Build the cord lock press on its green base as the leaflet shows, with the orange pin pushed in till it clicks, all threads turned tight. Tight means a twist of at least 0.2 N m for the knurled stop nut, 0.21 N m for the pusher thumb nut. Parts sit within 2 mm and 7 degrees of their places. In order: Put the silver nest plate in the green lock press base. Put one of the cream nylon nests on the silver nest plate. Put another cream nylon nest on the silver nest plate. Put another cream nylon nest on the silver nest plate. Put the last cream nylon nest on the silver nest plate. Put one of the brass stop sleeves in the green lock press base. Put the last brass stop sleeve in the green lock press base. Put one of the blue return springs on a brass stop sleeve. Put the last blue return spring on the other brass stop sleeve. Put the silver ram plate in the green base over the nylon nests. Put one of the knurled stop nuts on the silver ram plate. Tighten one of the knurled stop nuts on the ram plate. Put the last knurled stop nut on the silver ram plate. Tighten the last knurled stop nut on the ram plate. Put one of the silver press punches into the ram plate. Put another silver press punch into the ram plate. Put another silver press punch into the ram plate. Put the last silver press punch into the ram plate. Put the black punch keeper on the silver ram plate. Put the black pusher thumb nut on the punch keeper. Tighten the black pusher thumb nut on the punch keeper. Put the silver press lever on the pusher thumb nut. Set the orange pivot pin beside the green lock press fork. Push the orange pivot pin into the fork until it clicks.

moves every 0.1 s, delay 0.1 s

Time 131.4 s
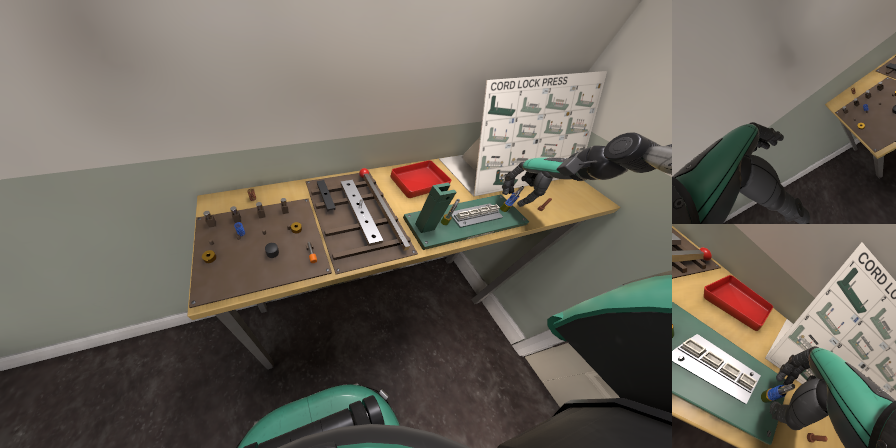C551 R624602360500600499474501596030t515524625i524569626m506569625r490540565l479539559e624525259 L395525270500600501529501404096t515512623i521394624m504394625r487393622l472396602e380524179 E482542

R497456498500499500500
R492449498500498500500
R487446498500497501500
R484446497500497500500
R482446497500496500500
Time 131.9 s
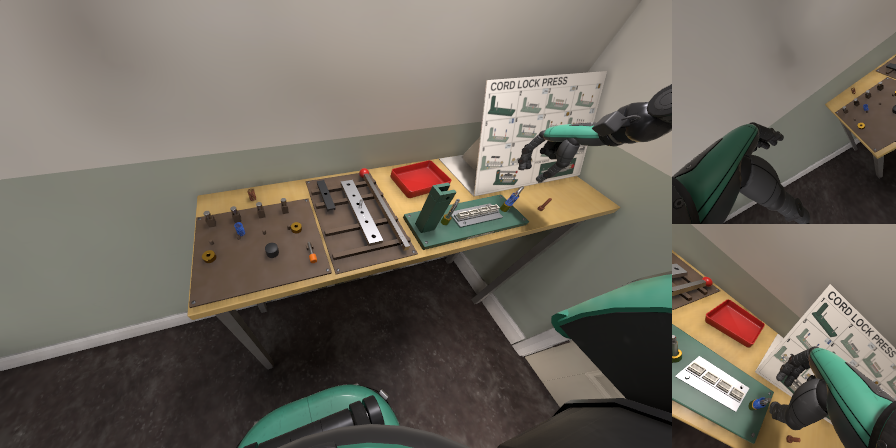C551 R621580360500600500471500596030t515524625i524569626m506569625r490540566l479539560e625520254 L395525270500600501529501404096t515512623i521394624m504394625r487393622l472396602e381524179 E482542

R479447497499496500500
R477449496499496501500
R468466495500493501500
R457488494500490500500
R449506493500489500500
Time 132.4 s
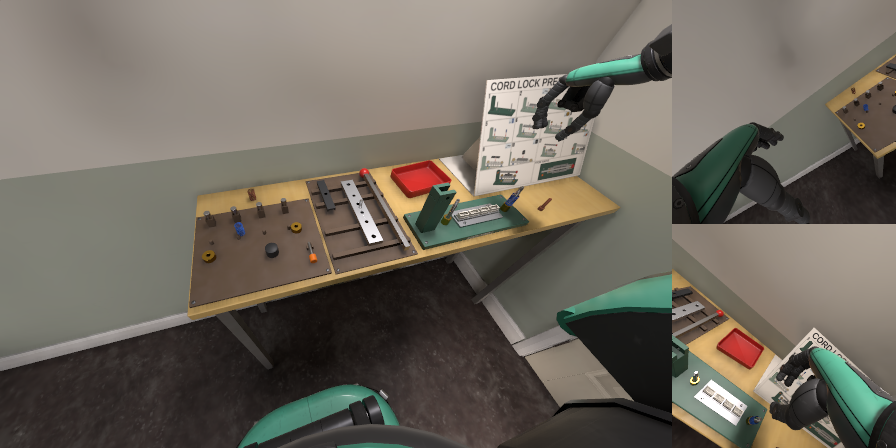C551 R609554358500600500464500593030t515524625i524569626m506569625r490540566l479539560e625518253 L395525270500600501529501404096t515512623i521394624m504394625r487393622l472396602e381524179 E482542

R446514493500489500500
R446516492500489501500
R446516492499489501500
R446516492499489501500
R446516493500489500500
